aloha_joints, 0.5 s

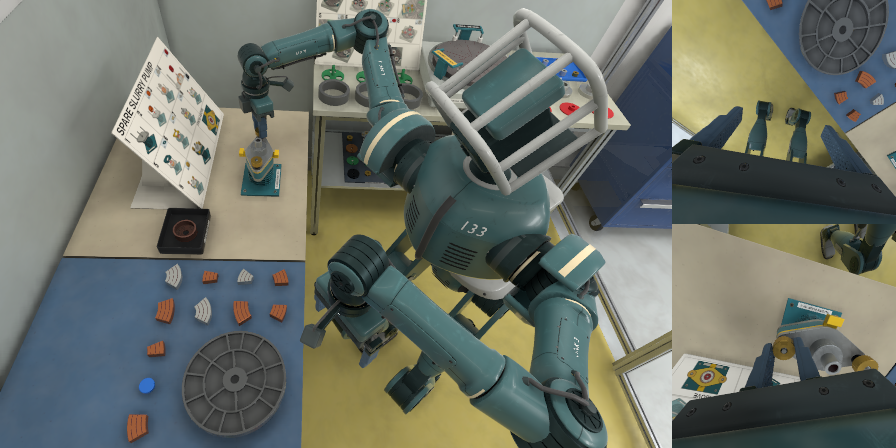R joints 52 127 -60 108 -70 82 -6, 201 -576 141, -1 1 -100, 14 99 0, 28. L joints 111 23 -83 95 -69 103 -104, 413 56 248, 0 0 -100, 0 -100 0, 110. Torso joints 299. Base. Camera 627 235 889, -42 -45 -79, -79 61 8
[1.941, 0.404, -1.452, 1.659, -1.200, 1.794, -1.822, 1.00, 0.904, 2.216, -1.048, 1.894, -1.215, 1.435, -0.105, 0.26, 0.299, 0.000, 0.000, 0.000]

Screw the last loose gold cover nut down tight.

[1.941, 0.403, -1.452, 1.656, -1.200, 1.795, -1.824, 1.00, 0.723, 2.276, -1.005, 1.889, -1.111, 1.306, 1.051, 0.00, 0.298, 0.000, 0.000, 0.000]
